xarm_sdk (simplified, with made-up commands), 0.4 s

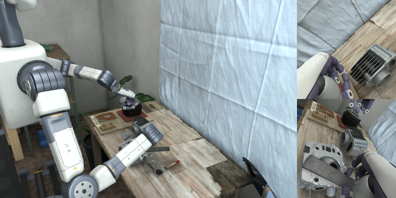R 440 -246 67, 5 18 -98, 60 78 18, 12, tips 14 29 107, 18 66 110, 6 45 63, -10 43 56, -22 42 51. L 540 4 147, 5 0 -100, -94 32 -5, 0, tips 17 -39 106, 20 -51 108, 7 -44 68, -10 -41 61, -21 -40 55. Base. Camera -128 -972 764, 57 70 -42, 77 -64 0
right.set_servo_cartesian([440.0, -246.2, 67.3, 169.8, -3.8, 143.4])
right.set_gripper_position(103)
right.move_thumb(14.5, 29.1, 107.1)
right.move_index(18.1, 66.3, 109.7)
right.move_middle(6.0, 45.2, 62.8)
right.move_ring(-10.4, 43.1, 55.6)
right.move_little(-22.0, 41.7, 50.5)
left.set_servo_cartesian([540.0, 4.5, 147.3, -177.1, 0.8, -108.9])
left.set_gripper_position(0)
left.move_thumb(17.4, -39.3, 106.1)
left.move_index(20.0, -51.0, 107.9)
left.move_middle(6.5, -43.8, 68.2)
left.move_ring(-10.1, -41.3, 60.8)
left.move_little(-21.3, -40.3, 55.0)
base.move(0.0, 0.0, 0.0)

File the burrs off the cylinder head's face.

right.set_servo_cartesian([441.4, -195.3, 74.0, 171.6, -3.9, 143.3])
right.set_gripper_position(0)
right.move_thumb(18.9, 53.4, 90.8)
right.move_index(23.3, 38.0, 90.2)
right.move_middle(6.0, 44.5, 62.4)
right.move_ring(-10.2, 42.5, 55.7)
right.move_little(-21.4, 41.2, 51.3)
left.set_servo_cartesian([540.0, 4.3, 147.9, -177.1, 0.9, -108.9])
left.set_gripper_position(3)
left.move_thumb(17.7, -40.7, 105.4)
left.move_index(19.3, -49.1, 106.9)
left.move_middle(6.5, -43.8, 68.0)
left.move_ring(-10.2, -41.4, 61.0)
left.move_little(-20.9, -40.3, 54.9)
